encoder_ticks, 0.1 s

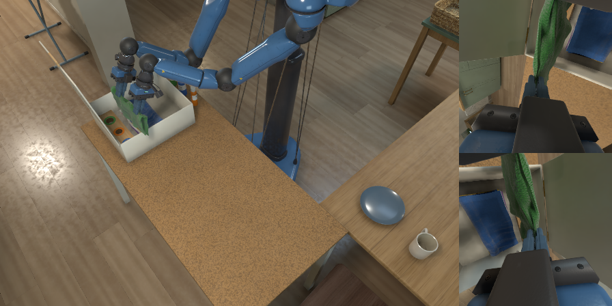R joints 13 23 106 6 -102 -100, 620 -314 277, 47 0 -88, 88 0 47, 7. L joints -41 43 71 -18 -92 -52, 620 -170 277, 47 0 -88, -88 0 -47, 7. Torso joints 737. Base. Camera 1013 903 1408, -38 -46 -81, -75 66 -2
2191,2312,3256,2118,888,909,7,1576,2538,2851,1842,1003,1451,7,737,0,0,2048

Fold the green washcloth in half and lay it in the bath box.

2189,2311,3258,2115,889,913,5,1577,2536,2854,1840,1003,1447,4,737,-6,-31,2034
